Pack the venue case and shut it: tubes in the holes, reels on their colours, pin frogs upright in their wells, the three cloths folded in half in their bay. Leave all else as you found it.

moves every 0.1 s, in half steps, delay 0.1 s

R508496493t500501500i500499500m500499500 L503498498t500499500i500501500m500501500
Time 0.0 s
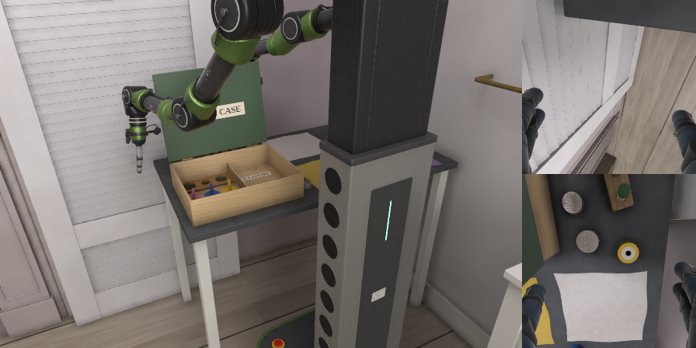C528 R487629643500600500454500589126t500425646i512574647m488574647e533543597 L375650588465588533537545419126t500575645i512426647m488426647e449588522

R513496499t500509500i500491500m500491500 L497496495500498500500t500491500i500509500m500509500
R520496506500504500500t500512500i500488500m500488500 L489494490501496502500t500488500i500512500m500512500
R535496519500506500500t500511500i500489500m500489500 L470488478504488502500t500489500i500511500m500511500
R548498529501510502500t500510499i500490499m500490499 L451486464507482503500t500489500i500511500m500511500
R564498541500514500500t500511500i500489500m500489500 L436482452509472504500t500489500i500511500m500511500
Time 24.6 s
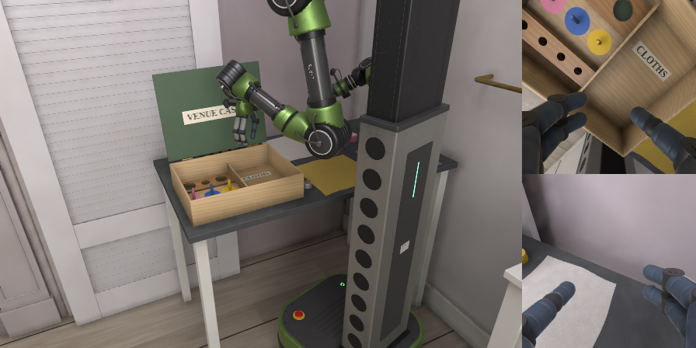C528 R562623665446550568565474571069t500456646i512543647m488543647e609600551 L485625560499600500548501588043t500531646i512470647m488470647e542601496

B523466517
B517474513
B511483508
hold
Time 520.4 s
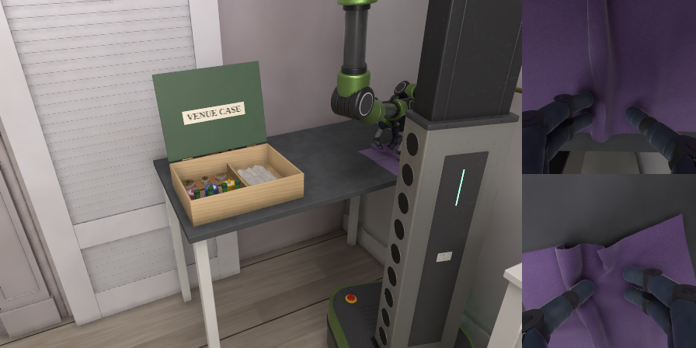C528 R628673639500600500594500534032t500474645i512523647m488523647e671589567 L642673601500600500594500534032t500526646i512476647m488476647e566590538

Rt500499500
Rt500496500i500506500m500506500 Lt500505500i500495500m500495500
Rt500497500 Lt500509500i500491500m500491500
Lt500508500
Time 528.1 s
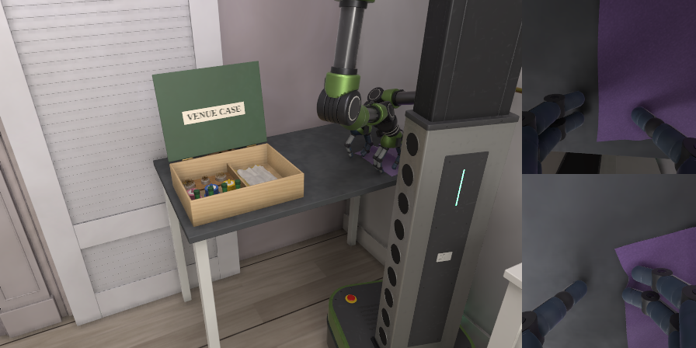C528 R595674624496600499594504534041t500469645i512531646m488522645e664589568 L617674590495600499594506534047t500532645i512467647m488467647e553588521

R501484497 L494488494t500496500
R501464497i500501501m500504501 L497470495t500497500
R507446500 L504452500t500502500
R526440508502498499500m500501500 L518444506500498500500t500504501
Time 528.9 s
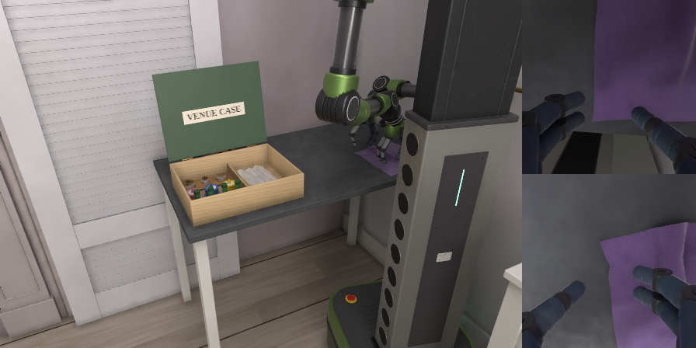C528 R601662627496600499593504535048t500467645i512532647m488532646e668589564 L620663592495600498593506535047t500532646i512467647m488468647e553588522

R577488535501492495500 L568486531501492495500
R573492533502494496500 L565490531501494495500
R566494528502494496500 L560492527501494495500
R556496523 L551496523502496496500
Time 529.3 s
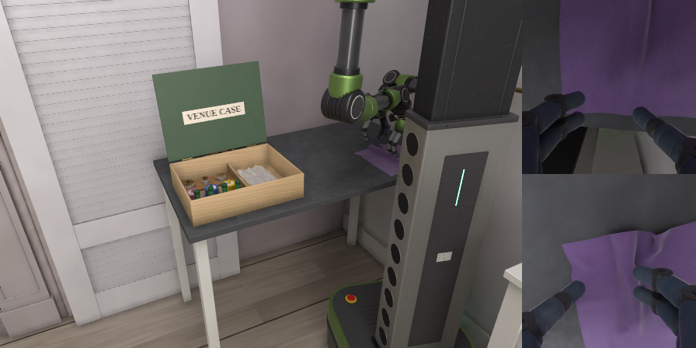C528 R614660633498600499592502539048t500467645i512532647m488532646e670590564 L632660597497600499592503539048t500533645i512467647m488468647e558590530

R544498518501496497500 L540498516502496496500
R532498514501498497500 L526498512
R520498509 L516498507
hold
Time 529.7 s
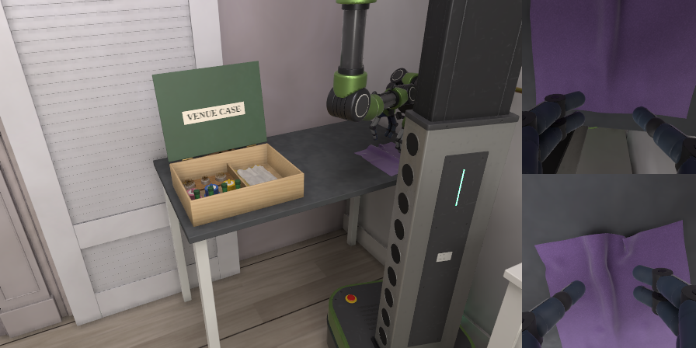C528 R623659637499600500591501542048t500467645i512532647m488532646e671590565 L640660601499600500591501542048t500533645i512467647m488468647e563590534

hold
hold
R498504497t500502500i500497499m500499500 L501504497
R498508497499498498500t500505500i500495499m500495500 L501508497
R499518494501496497500i500495500 L501518497
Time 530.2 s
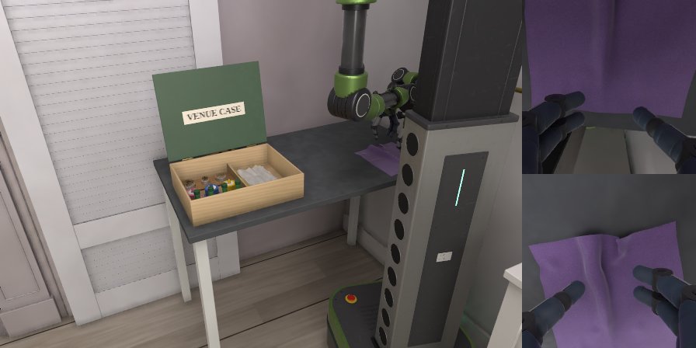C528 R624659637500600500591500542048t500467645i512532647m488532646e671590565 L641660601500600500591500542048t500533645i512467647m488468647e563590535

R498526492i500498500m500498500 L501526497499498503500
R497534490502496499500t500510498i500492499m500493499 L502534496
R497540490502496499500t500503500i500498500m500498500 L502540496
R499542494t500499500i500501500 L501542497
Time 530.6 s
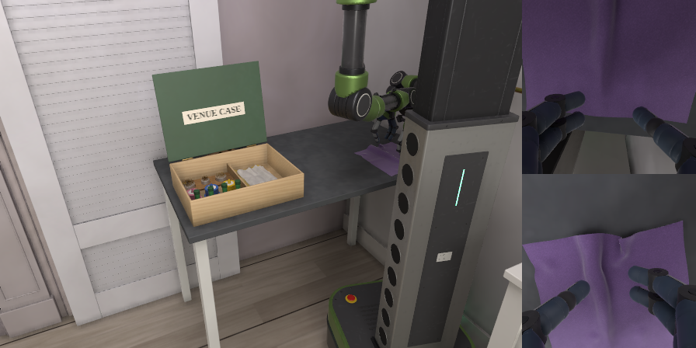C528 R624663636501600500590499544037t500473645i512527646m488527646e671589565 L641664601499600499590501543048t500533645i512467647m488468647e564590536

R500540496i500503501m500502501 L499540498
R501536497i500502500 L499534498
R501530497m500501500 L499530498
R499524498 L501524497
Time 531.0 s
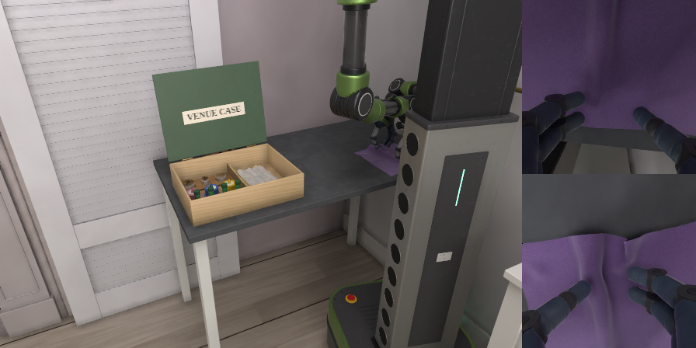C528 R624671636501600501589498545037t500473645i512527647m488527647e670589567 L641671601498600499590502543048t500533645i512467647m488468647e566590537

R499518498 L501520497
R499512498 L501514497
R501508497 L500508500
Rt500499501
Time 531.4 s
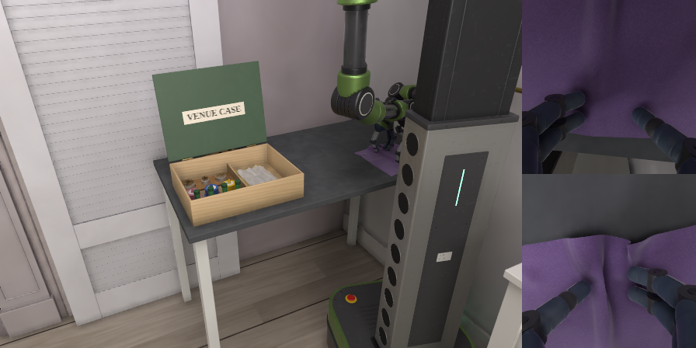C528 R623674636501600501589498545037t500473645i512527646m488527647e670589568 L641674601499600500590501543047t500532645i512467647m488468647e566590538

hold
R502506499t500498501 Li500501500
Lt500502501i500502500
hold
Rt500503501i500496500m500496500 Lt500497501i500505500m500505500
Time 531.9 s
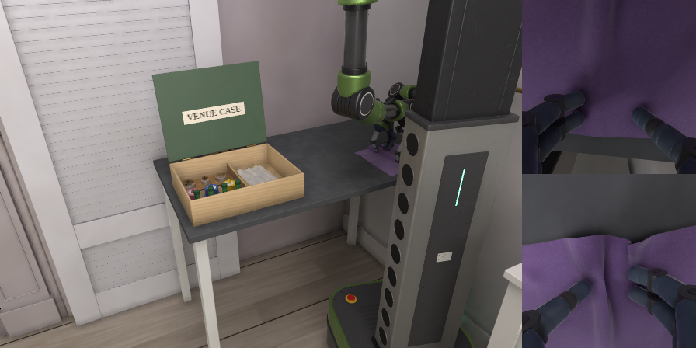C528 R623674636501600501589499545037t500473645i512527646m488527646e669589568 L641674601499600500590501543047t500532645i512467647m488467647e567590538

Rt500511500i500489500m500488500 Lt500489501i500513500m500512500
Ri500489500 Lt500488500m500512500
Rt500512496i500492498m500492498 Lt500498500i500505500m500504500
Rt500526490i500484494m500484494 L492510495t500484495i500509497m500509497
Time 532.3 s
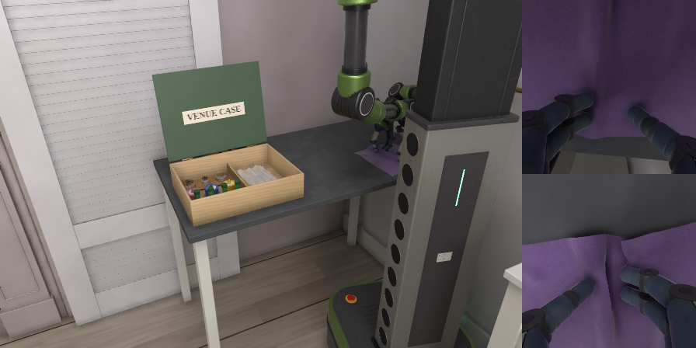C528 R623674635500600501589500545024t500476646i512518647m488518647e669589568 L642674601500600500590500543033t500527646i512477647m488477647e567590538

Rt500533483i500478490m500479490 Lt500473489i500518493m500518493
Rt500524488i500481492m500482492 Lt500465484i500524491m500524491
Rt500512495i500488496m500487495 Lt500476488
Rt500507499i500492498m500491498 Lt500491497i500509497m500510497
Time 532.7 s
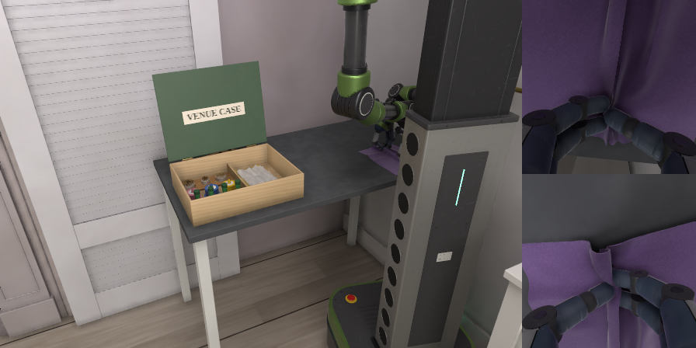C528 R624675636501600501589499545000t500497638i512508642m488509643e669589568 L641675601499600499590501543000t500504637i512492642m488493641e567590538

Rt500504500i500494499m500494499 Lt500497501i500505500m500505500
Rt500501501i500496499m500495499 Lt500501503i500501501m500501501
Rt500499502i500498500m500497500 Lt500503503i500499501m500499501
Rt500497502i500500501m500499500 Lt500504503i500499501m500499501
Rt500497503i500501501m500500501 Lt500505504i500498502m500498502
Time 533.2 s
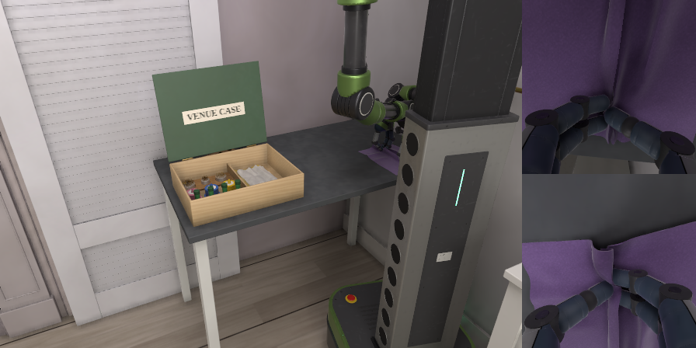C528 R623675636501600501589498545000t500495641i512508644m488509645e669589568 L641675601499600500590501543000t500505640i512492644m488492643e567590538

Rt500497502 Lt500505503i500497502m500497502
Rt500497502i500502501m500501501
Lt500504502m500497502
Ri500502501m500502501 Li500497502
Rt500499501i500500501m500500501 Lt500502501i500498501m500499501
Rt500508497i500493498m500493498 Lt500493497i500506498m500506498
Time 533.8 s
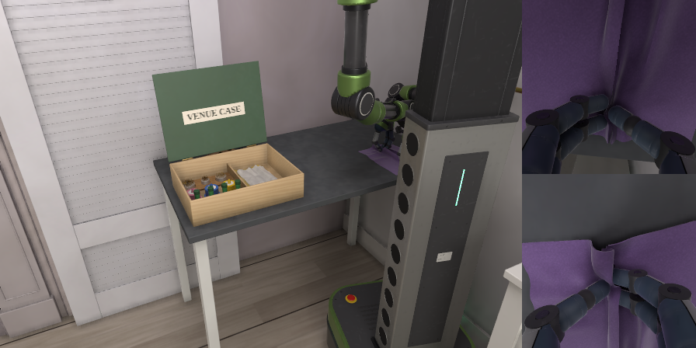C528 R624675636501600501589498545000t500493643i512509645m488509645e669589568 L641675601499600500590501543000t500508643i512491645m488492645e567590538

Rt500518490i500485493m500485493 Lt500483491i500514494m500514494
Rt500524484i500480489m500479489 Lt500477486i500519491m500519491
Rt500523485i500480490
Lt500479487m500518491
hold
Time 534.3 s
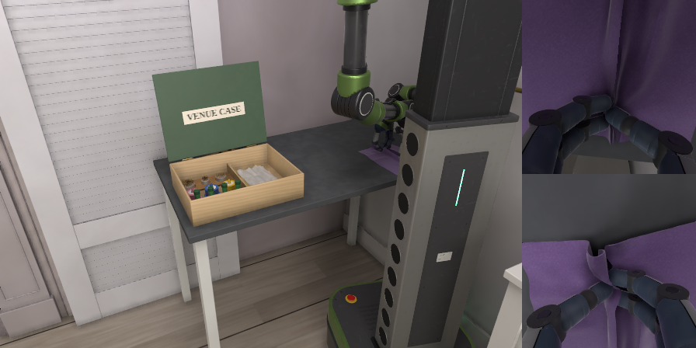C528 R624675636502600501589498545000t500495642i512506644m488507644e669589568 L641675601498600499590502543000t500505642i512494644m488494644e567590538

hold
R499498498 L501498497
R499492498 L501492497
R499482498 L501482497500498500500
R501470497498500501500m500481491 L501472497501496497500
R499458498 L501460497
R499448498499500503500 L499450498501496497500i500517491
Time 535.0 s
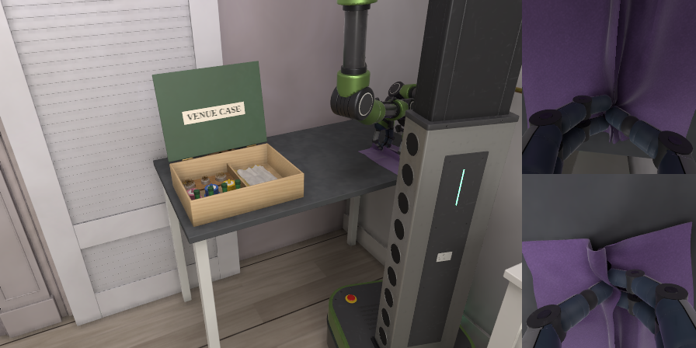C528 R624672636501600501589498545000t500495642i512506644m488506644e670589567 L641673601499600499590501543000t500505642i512494644m488494644e566590537

R499440498 L499440498
R500436500 L497434499
R500432500 L496432498
R498430501500502500500 L495430499
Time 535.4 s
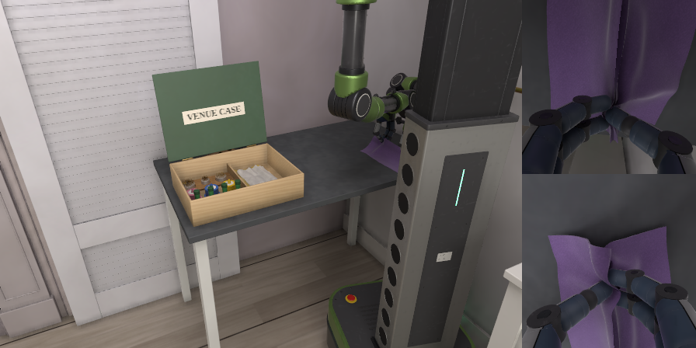C528 R623663636500600501589500545000t500495642i512506644m488506644e671590565 L641663601500600500589500545000t500505642i512494644m488494644e563590535

R497430499 L493430497500502500500
R495432499499504498500 L491432496500504500500
R495436499499504498500 L491436496500506500500
R495440499500506500500 L491440496
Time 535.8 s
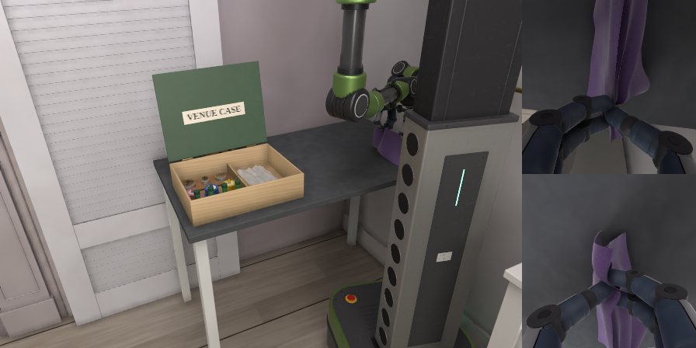C528 R623651636500600501590500544000t500495642i512506644m488506644e671590563 L640651601500600500590500544000t500505642i512494644m488494644e562590533

R495448499 L491450496500504500500
R495458499500504500500 L493458497501504502500
R497470499 L493472497501504502500
R497480499500502500500 L496480498
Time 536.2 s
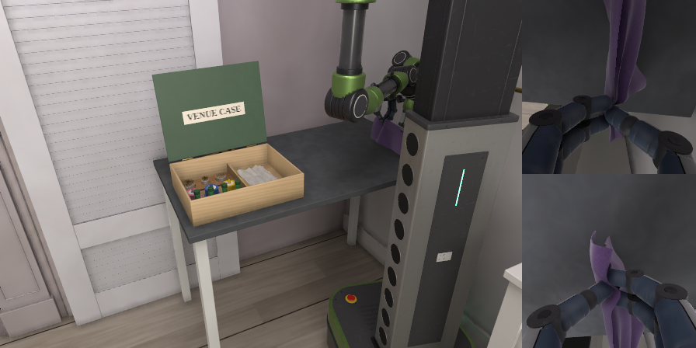C528 R622642636500600501591500541000t500495642i512506644m488506644e671590563 L638642601500600500591500542000t500505642i512494644m488494644e561590532

hold
hold
hold
hold
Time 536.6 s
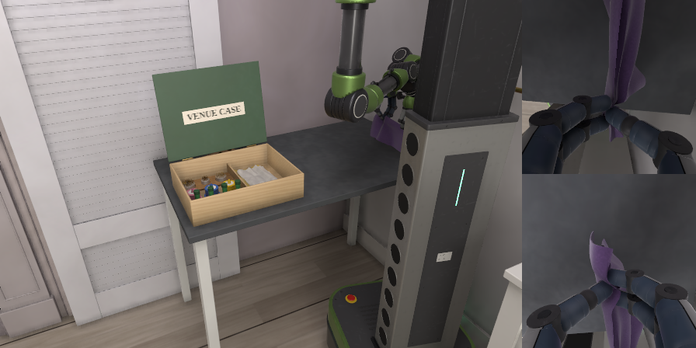C528 R622639636500600500591500541000t500495642i512506644m488506644e671590564 L637640601500600500591500541000t500505642i512494644m488494644e561590532

hold
hold
hold
hold
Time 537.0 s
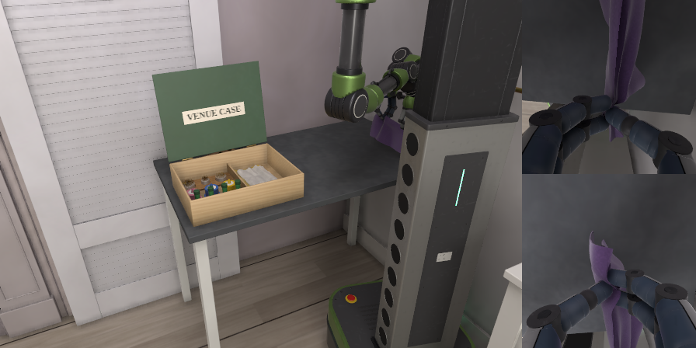C528 R622639636500600500591500541000t500495642i512506644m488506644e671590564 L637640601500600500591500541000t500505642i512494644m488494644e561590532

hold
hold
hold
hold
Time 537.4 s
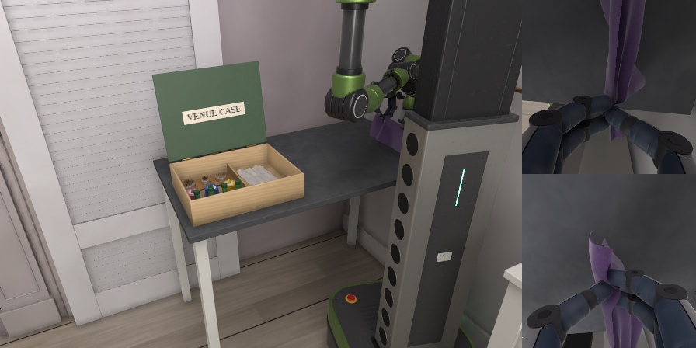C528 R622639636500600500591500541000t500495642i512506644m488506644e671590564 L637640601500600500591500541000t500505642i512494644m488494644e561590532

B500501502
B501507510
B503518525
B504530541
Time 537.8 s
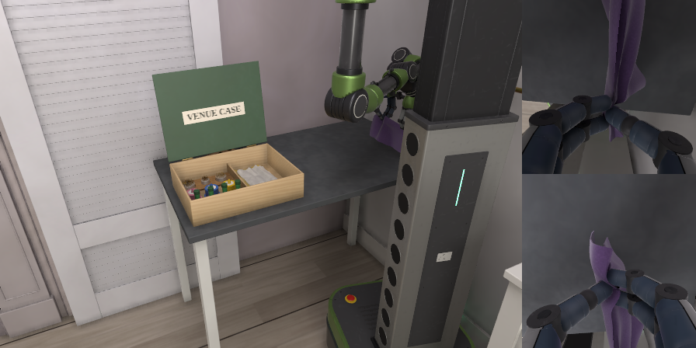C528 R620639636500600500591500541000t500495642i512506644m488506644e670590564 L636640601499600500591500542000t500505642i512494644m488494644e560590532

B505541554
B505549565
B505554572
B505555575
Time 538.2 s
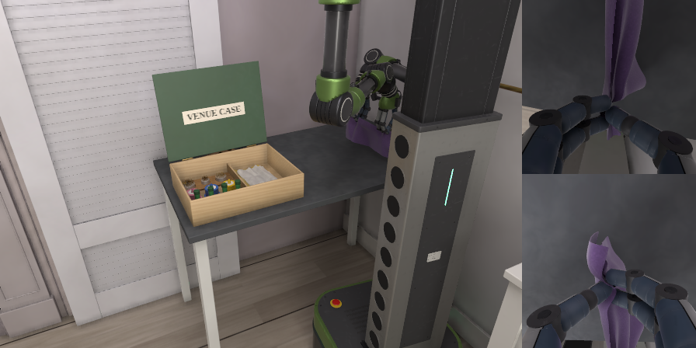C528 R589640634500600500584500554000t500495642i512506644m488506644e649590569 L610640601499600500584500554000t500505642i512494644m488494644e544590521

L507498496500502500500 B505554574
L508498498 B504550570
B504544561
B504536549
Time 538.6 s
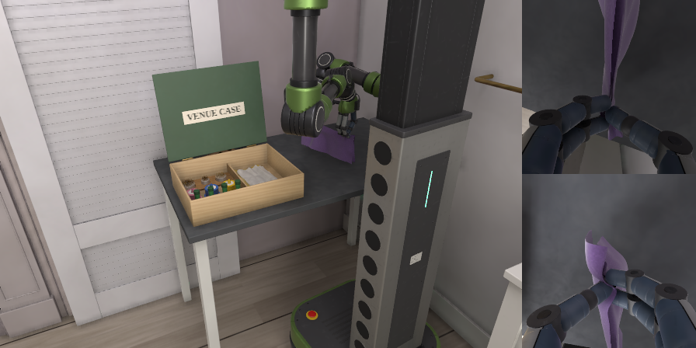C528 R545639621500600500571500570000t500495642i512505644m488506644e617590571 L572640594500600500571500570000t500505642i512494644m488494644e525590503

B503526535
B502514519
hold
hold
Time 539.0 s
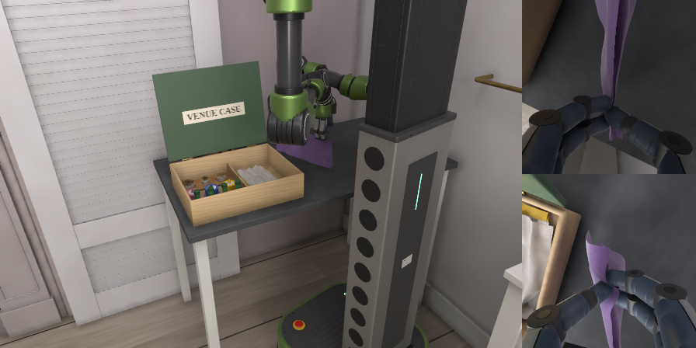C528 R523639611501600501563499578000t500495642i512505644m488506644e601590569 L553640587500600500563500577000t500505642i512494644m488494644e517590492

hold
hold
hold
hold
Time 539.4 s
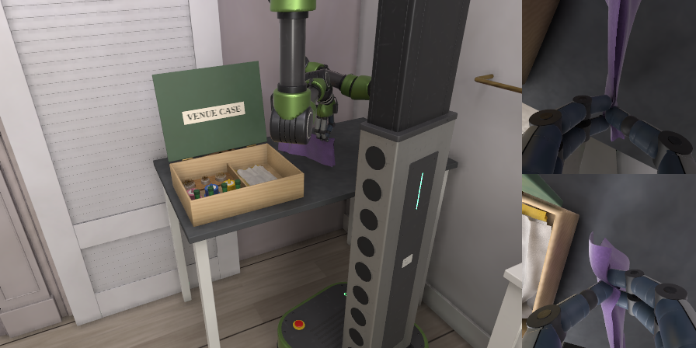C528 R525639612500600500563500578000t500495642i512505644m488506644e601590570 L555640588500600500563500577000t500505642i512494644m488494644e517590492

hold
hold
hold
hold
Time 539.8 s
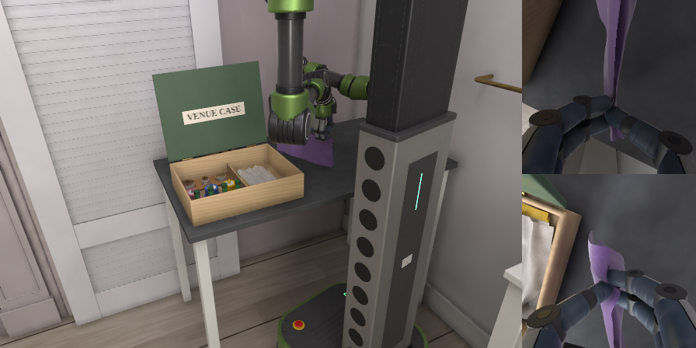C528 R524639612500600500563500578000t500495642i512505644m488506644e601590570 L554640587500600500563500577000t500505642i512494644m488494644e517590492

hold
hold
hold
hold
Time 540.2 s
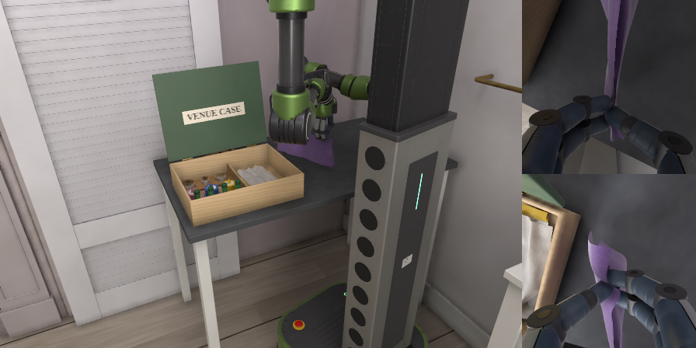C528 R524639612500600500563500578000t500495642i512505644m488506644e601590570 L554640587500600500563500577000t500505642i512494644m488494644e517590492

hold
hold
hold
hold
hold
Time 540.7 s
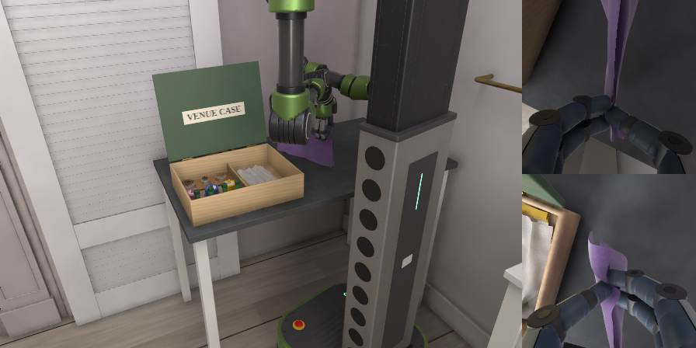C528 R524639612500600500563500578000t500495642i512505644m488506644e601590570 L554640587500600500563500577000t500505642i512494644m488494644e517590492

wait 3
R503494498500502500500 L500494496500502500500
R505490497500506500500 L499490491500506500500
R508480498500512500500 L498478485500512500500
R510470497500518500500 L497470479500516500500
R511462496500522500500 L492460472500522500500
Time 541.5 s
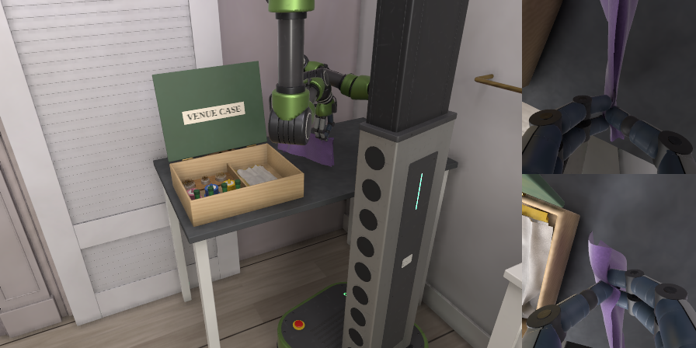C528 R525638612500600500565500576000t500495642i512505644m488506644e602590569 L554638587500600500566500575000t500505642i512494644m488494644e517590491

R512456493500526500500 L487456466500526500500
R511454491500528500500 L484454465500528500500
R508454490500528500500 L479454466500528500500
R504456488500528500500 L477456465498528501500
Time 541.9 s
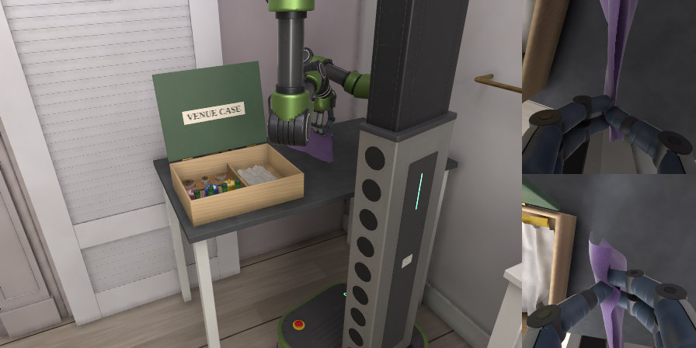C528 R527631611500600500576500566000t500495642i512505644m488506644e604590567 L552631582500600500576500565000t500505642i512494644m488494644e516589488

R501458486500528500500 L471458464498528501500
R498462485500526500500 L468462466498526501500
R493466485500524500500 L466466467500524500500
R493470485500520500500 L469472472500520500500
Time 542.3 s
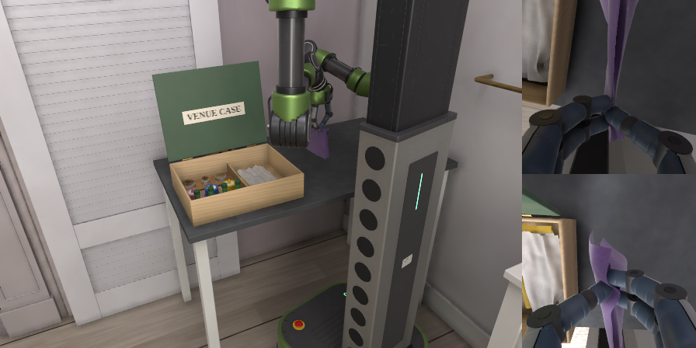C528 R527624609500600500585500552000t500495642i512505644m488506644e606590565 L547624576500600500585500552000t500505642i512494644m488494644e516589484

R493476488500518500500 L474478476500518500500
R496482489500512500500 L482484483498512501500
R498490492500508500500 L488490488498508501500
R500494496
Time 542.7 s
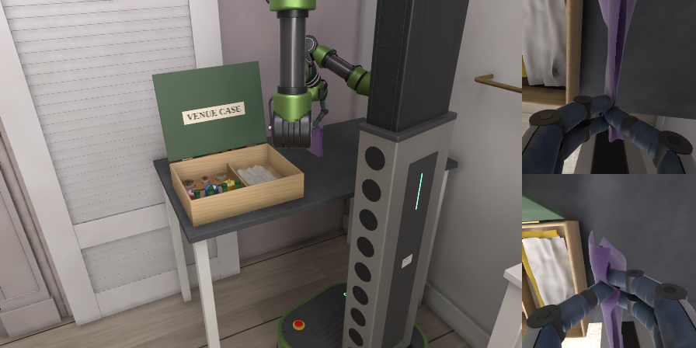C528 R526620607500600500591500543000t500495642i512505644m488506644e607590565 L542620572500600501591500542000t500505642i512494644m488494644e517589482

L498498497
hold
hold
hold
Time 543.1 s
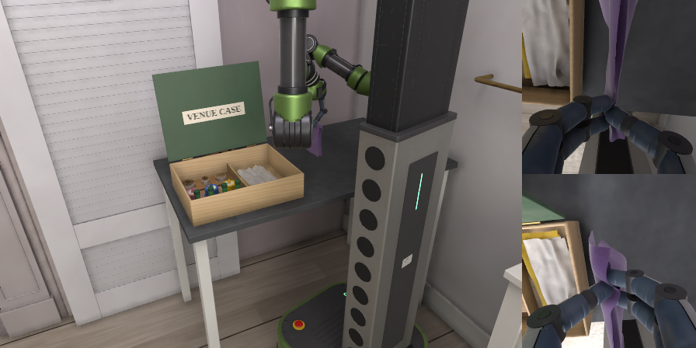C528 R525619607500600500591500541000t500495642i512505644m488506644e607590565 L541619571500600500591500541000t500505642i512494644m488494644e518589482

R495498496 L497498495
R490496492501500502500 L490496492
R478492487504500502500 L480492486
R470490481 L470490481
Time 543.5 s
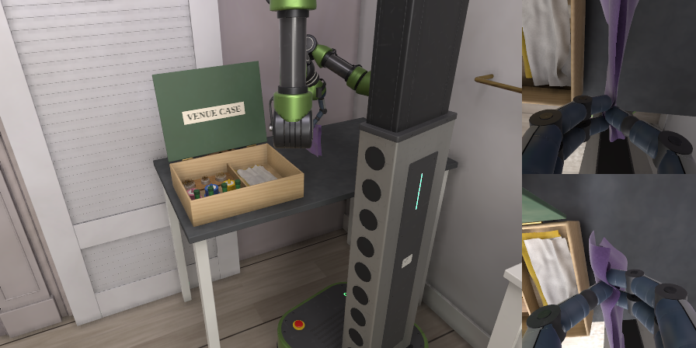C528 R525619606500600500591500541000t500495642i512505644m488506644e607590565 L540619571500600500591500541000t500505642i512494644m488494644e518589482

R458488476507500503500 L458490476503500501500
R451490473507502503500 L451492473
R446494469507502503500 L447494471
R446496469507500503500 L446496469501500502500
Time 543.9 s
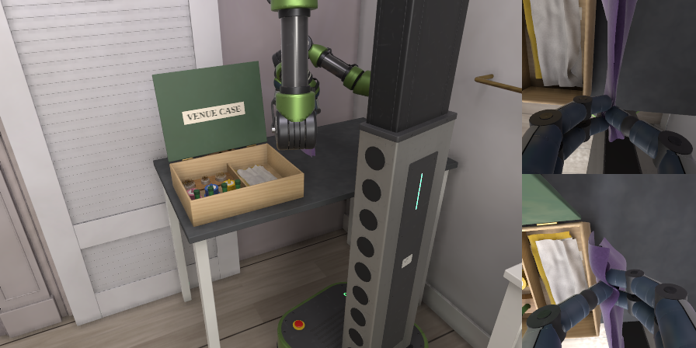C528 R518618603499600503591500541000t500495642i512505644m488506644e604590566 L534618568500600501591500541000t500505642i512494644m488494644e519588478

R446500469 L445500470
R446502472505500504500 L445502470501500502500
R446504472 L446504472
R447506471505500504500 L448508473501500502500
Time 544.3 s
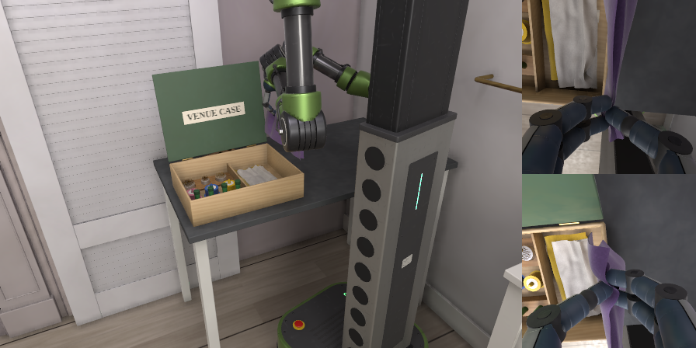C528 R508617598498600506591500541000t500495642i512505644m488506644e600590567 L524617563500600502591500541000t500505642i512494644m488494644e524587474

R458518476505500501500 L458518476503500501500
R468530482508500502500 L468532482504500500500
R485546490510500497500 L484546489505502497500
R497554495511500496500 L497556495506502494500
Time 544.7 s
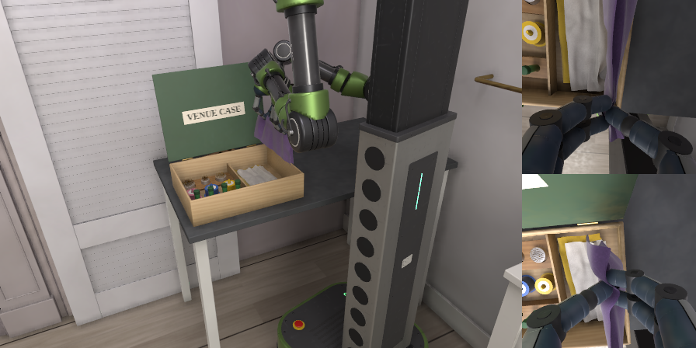C528 R500620594497599509591499540000t500495642i512505644m488506644e596589568 L516620559500600503591499541000t500505642i512494644m488494644e529586472

R504560500511502491500 L504560500508500493500
R507560500511502491500 L507560500510500489500
R513556502512502488500 L511556503511500487500
R516550504512502488500 L514550503510502485500
